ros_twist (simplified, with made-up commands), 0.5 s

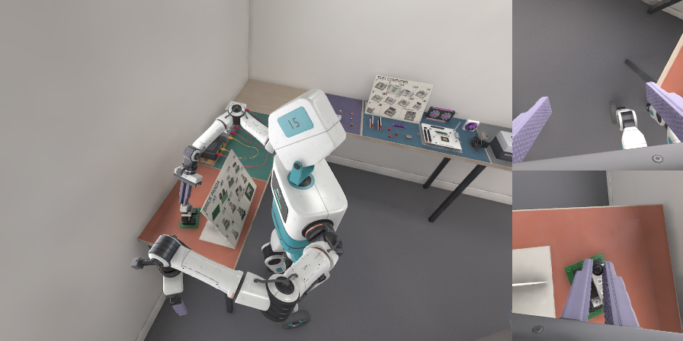R 540 -224 975, 29 33 -90, 74 -67 0, 14. L 532 256 1149, 0 0 -100, 0 -100 0, 128. Base. Camera 400 601 2029, -17 -67 -73, -98 21 4

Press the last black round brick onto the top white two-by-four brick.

right_twist: {linear: {x: -0.001, y: -0.001, z: -0.046}, angular: {x: 0.00, y: 0.00, z: 0.00}}
right_gripper: {position: 0.000}
left_twist: {linear: {x: 0.000, y: 0.000, z: 0.000}, angular: {x: 0.00, y: 0.00, z: 0.00}}
left_gripper: {position: 0.128}
cmd_vel: {linear: {x: 0.000, y: 0.000}, angular: {z: 0.000}}
